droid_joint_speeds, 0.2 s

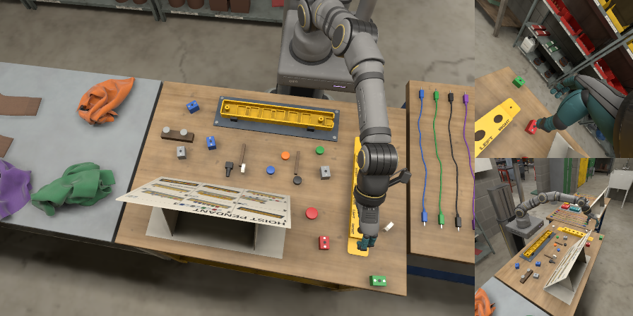R joints -25 53 -23 44 15 48 5, 683 168 192, 0 0 -100, 100 9 0, 55, tips 13 6 104, 20 73 105, 5 73 105. Torso joints 523. Base. Camera 877 -47 1035, -36 -13 -92, -18 98 -7

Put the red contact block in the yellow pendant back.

[-0.02, 0.00, -0.03, 0.03, 0.04, -0.03, -0.02, 0.32, 0.000, 0.000, 0.000, 0.000, 0.000, 0.000, 0.000, 0.000, 0.000, -0.090, 0.000, 0.000, 0.00]
